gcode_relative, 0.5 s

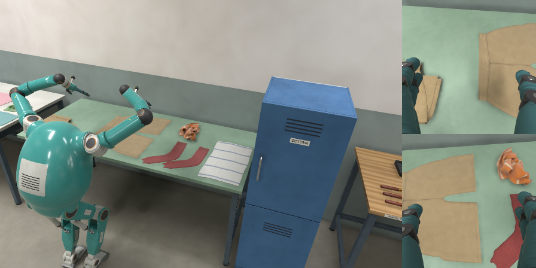R 537 -249 1157, 71 0 -70, 0 -100 -1, 126, tips 0 -75 146, 12 74 147, -12 74 147. L 540 254 1149, 70 1 -71, 1 -100 -1, 126, tips 0 75 145, 12 -74 147, -12 -74 147. Base. Camera -1109 -1206 2030, 83 25 -51, 32 -95 5

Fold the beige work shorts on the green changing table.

M100 (base) 38.9 47.7 0.0
